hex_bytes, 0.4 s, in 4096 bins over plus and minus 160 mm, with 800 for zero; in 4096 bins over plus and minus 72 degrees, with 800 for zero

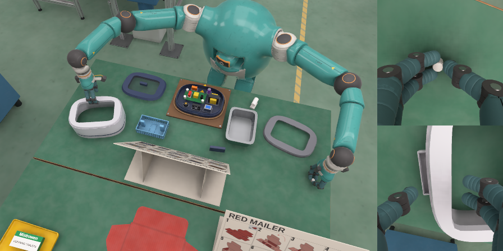R -431 985 759, 0 100 1, 8 1 -100, 51, tips 0 -35 146, 12 34 147, -12 34 147. L 537 1080 384, 0 100 0, -2 0 -100, 4, tips 0 12 146, 12 -8 147, -12 -10 147. Base. Camera 1100, 0 86 52, 100 0 0

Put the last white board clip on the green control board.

80080080080080080097C8008008008008008008008008007FF7FF7DB800800800FFF8007C97F080080B7EC8008277F9800800800
